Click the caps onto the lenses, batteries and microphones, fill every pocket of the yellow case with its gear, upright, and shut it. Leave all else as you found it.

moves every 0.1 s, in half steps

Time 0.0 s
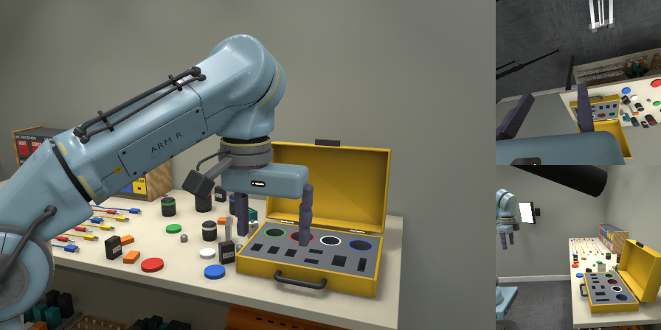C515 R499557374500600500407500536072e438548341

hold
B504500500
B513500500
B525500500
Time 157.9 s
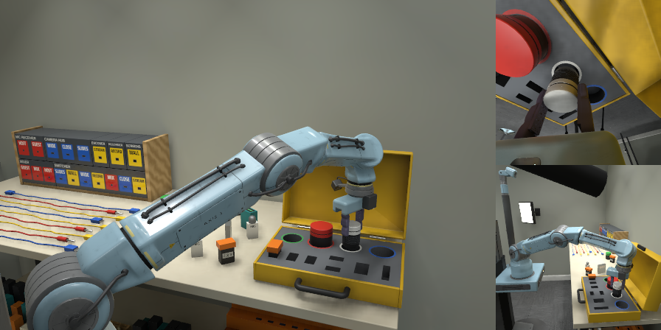C515 R568611493500600500578500562043e510551436

R500512500
R500512500
R500512500
R500510500
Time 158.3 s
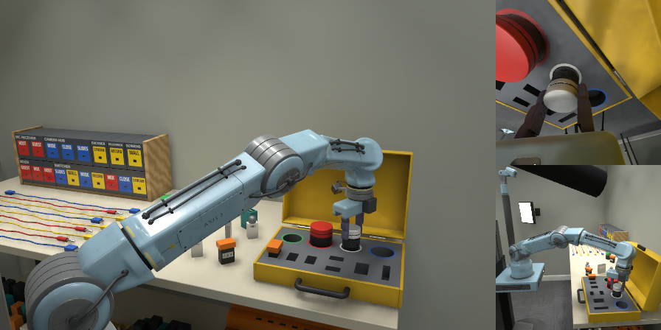C515 R568614493500600500578500562043e511552436

R500510500
R499512498
R499512498
R500510500
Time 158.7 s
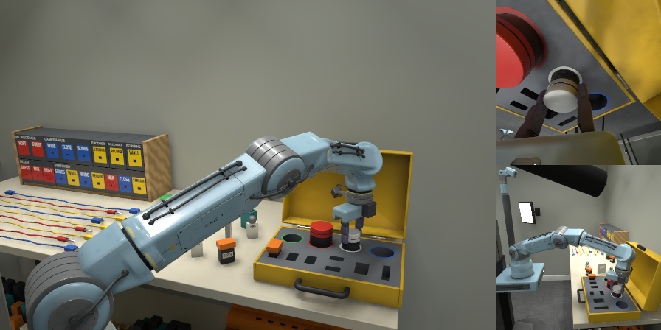C515 R568616493500600500578500562043e511552436

R500510500
R500510500
R500510500500502500500
R500510500
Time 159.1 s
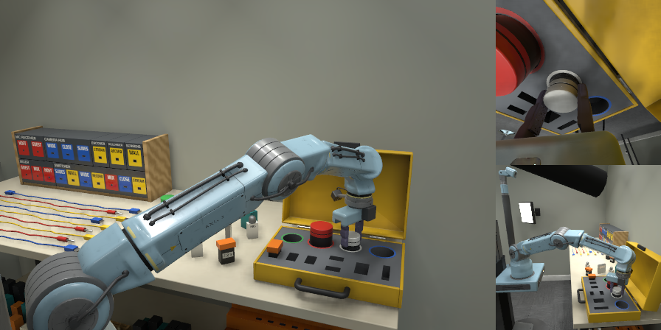C515 R568619493500600500579500562043e511553436

R500510500e507508492
R500510500e507508492
R500510500e503504496
hold
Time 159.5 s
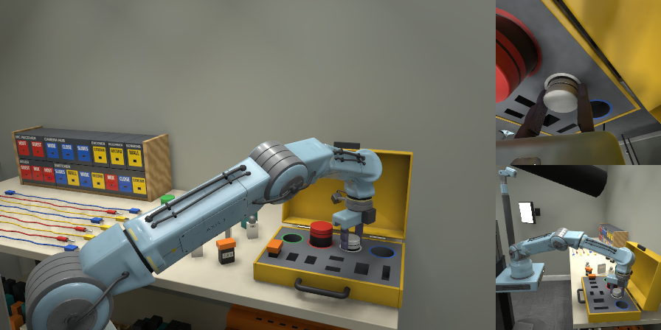C515 R568620493500600500579500562043e513555435

hold
R500502500
hold
R500502500500500500510
R500502500500500500508
hold
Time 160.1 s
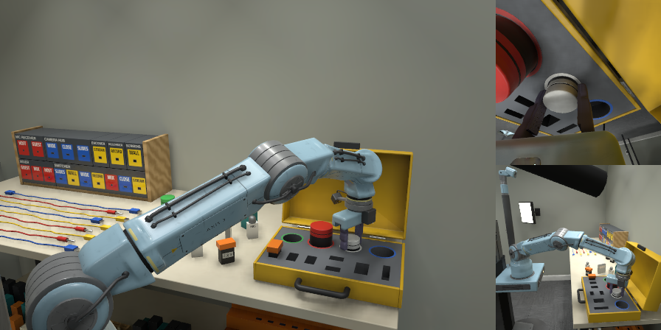C515 R568621493500600500579500562049e513555435

hold
hold
R504498503
R504484503
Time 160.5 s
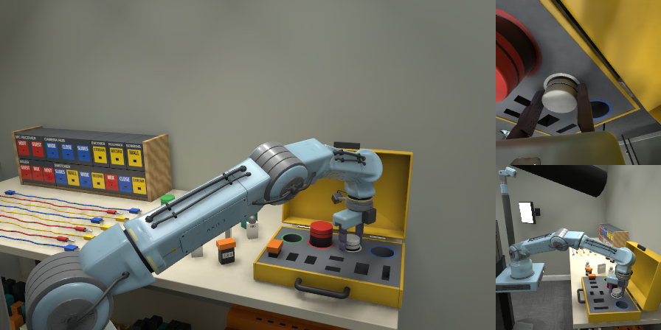C515 R569620493500600500579500562051e513555435

R501464502
R498440501
R495424503
R482418504
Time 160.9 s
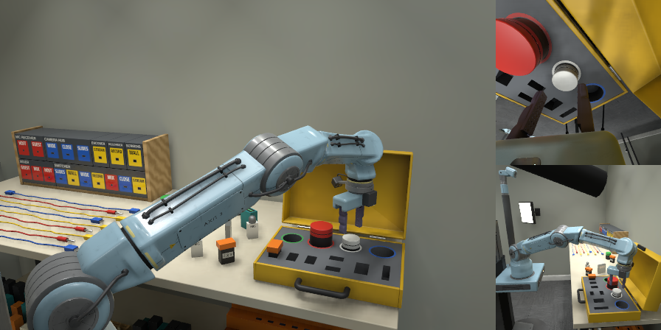C515 R568607493500600500579500562051e510551436

R459426506500502500500
R435446513500506500497
R413470516500510500500
R400490518500510500496
